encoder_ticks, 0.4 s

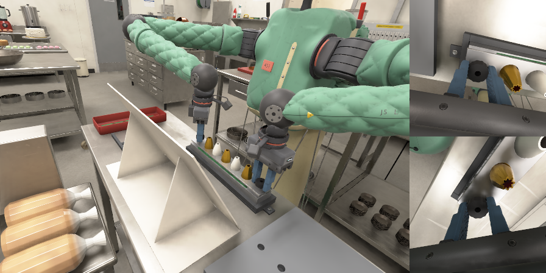R joints 95 27 -104 129 -94 78 139, 515 30 908, 0 0 -100, 61 79 0, 29. L joints 112 71 -125 139 84 -76 -111, 500 319 907, 0 0 -100, 4 -100 0, 28. Torso joints 640. Camera 889 602 1273, -50 -73 -47, -84 53 7
3130,2359,866,3513,977,2938,3628,29,3321,2859,631,3632,2999,1185,785,28,640

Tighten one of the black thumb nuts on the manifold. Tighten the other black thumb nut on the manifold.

3136,2357,862,3514,977,2934,3458,44,3306,2864,650,3634,2994,1176,959,43,638
